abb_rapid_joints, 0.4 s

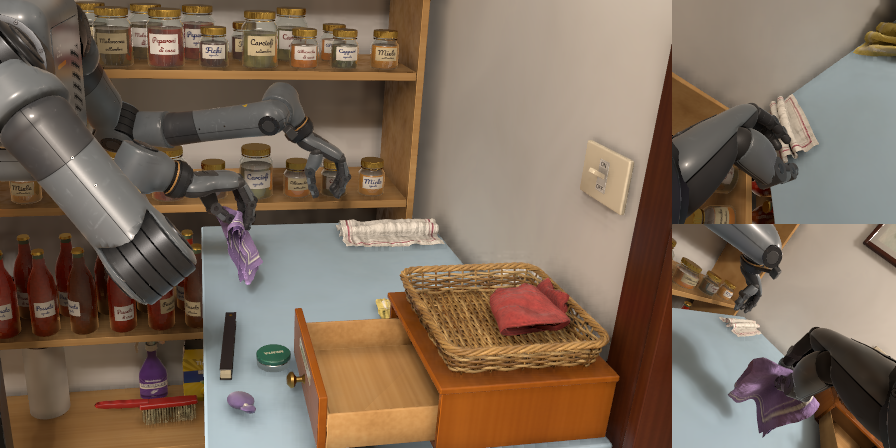R joints 39 31 -93 124 -29 -86 89, 385 88 159, 43 13 -89, 84 29 45, 0, tips 17 40 123, 24 54 125, 6 54 124, -13 49 121. L joints 9 41 -13 105 25 -69 30, 586 343 126, -1 -1 -100, -99 -11 1, 31, tips 17 -23 123, 26 -70 125, 6 -71 124, -15 -71 121. Torso joints 689. Base. Camera 341 -1144 630, 17 92 -36, 99 -16 4
T_ROB_R: MoveAbsJ [38.7,30.6,-93.0,123.6,-28.7,-85.7,89.5], vmax, fine, tool0;
T_ROB_R: g_MoveTo 0.0;
T_ROB_R: Set_thumb [16.6,40.3,122.6];
T_ROB_R: Set_index [24.1,54.3,124.7];
T_ROB_R: Set_middle [5.6,53.7,124.5];
T_ROB_R: Set_ring [-12.7,48.6,121.2];
T_ROB_L: MoveAbsJ [8.7,40.8,-12.5,105.5,25.2,-69.2,30.2], vmax, fine, tool0;
T_ROB_L: g_MoveTo 30.9;
T_ROB_L: Set_thumb [16.9,-23.1,123.2];
T_ROB_L: Set_index [25.7,-70.4,124.6];
T_ROB_L: Set_middle [5.6,-70.7,124.5];
T_ROB_L: Set_ring [-14.7,-70.8,121.2];
Set_torso [688.8];
Set_base [0.0,0.0,0.0];

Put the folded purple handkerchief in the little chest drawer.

T_ROB_R: MoveAbsJ [45.2,53.9,-85.7,134.3,-12.8,-59.4,81.8], vmax, fine, tool0;
T_ROB_R: Set_thumb [18.5,51.1,118.7];
T_ROB_R: Set_index [23.1,46.4,121.8];
T_ROB_R: Set_middle [5.6,50.4,123.2];
T_ROB_R: Set_ring [-12.8,49.2,121.2];
T_ROB_L: g_MoveTo 30.8;
T_ROB_L: Set_thumb [17.1,-23.5,123.2];
T_ROB_L: Set_index [25.6,-70.5,124.6];
T_ROB_L: Set_middle [5.6,-70.8,124.4];
T_ROB_L: Set_ring [-14.6,-70.9,121.2];
